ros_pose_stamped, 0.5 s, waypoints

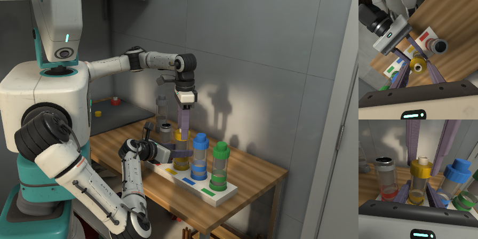R 473 131 946, 82 49 -31, 51 -86 0, 51. L 465 126 1022, 0 0 -100, 4 100 0, 56. Camera 187 -981 1547, 21 90 -38, 98 -22 4
right_pose: {position: {x: 0.4733, y: 0.1314, z: 0.9463}, orientation: {x: -0.780, y: -0.215, z: -0.566, w: 0.157}}
right_gripper: {position: 0.0507}
left_pose: {position: {x: 0.4645, y: 0.1260, z: 1.0225}, orientation: {x: 0.020, y: 1.000, z: -0.001, w: 0.002}}
left_gripper: {position: 0.0559}

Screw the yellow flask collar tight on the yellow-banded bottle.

right_pose: {position: {x: 0.4738, y: 0.1310, z: 0.9463}, orientation: {x: -0.781, y: -0.214, z: -0.567, w: 0.152}}
right_gripper: {position: 0.0381}
left_pose: {position: {x: 0.4647, y: 0.1263, z: 1.0225}, orientation: {x: 0.048, y: 0.999, z: -0.003, w: 0.002}}
left_gripper: {position: 0.0437}
